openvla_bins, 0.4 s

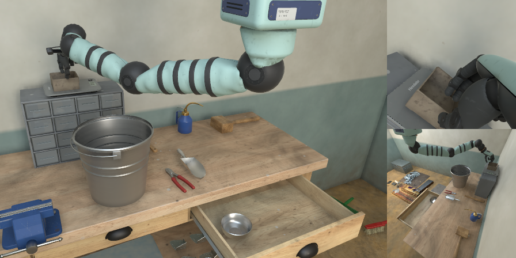R -508 -223 1266, -17 77 62, -51 -61 61, 27, tips 15 26 124, 22 68 125, 5 68 125, -11 40 66, -27 37 59. Base. Camera 1646, 4 -90 -44

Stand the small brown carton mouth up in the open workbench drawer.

124 153 142 128 128 128 73 128 128 128 128 128 128 128 128 128 128 128 128 128 128 128 128 128 128
